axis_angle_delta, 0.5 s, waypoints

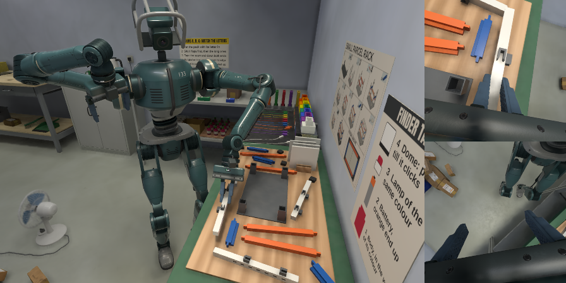R 327 -253 381, -34 0 -94, -34 93 12, 100. L 557 64 65, 43 -35 -83, -61 -79 2, 18. Base. Camera 1172 -236 645, -83 34 -45, 39 92 -3

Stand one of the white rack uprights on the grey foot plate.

right position: -0.3 -5.8 -8.5; rotation: -0.11 0.34 -0.93 11.8; gripper: 3.8
left position: -3.8 4.5 5.9; rotation: -0.08 0.81 0.58 18.9; gripper: 0.0
base: 0.0 0.0 0.0
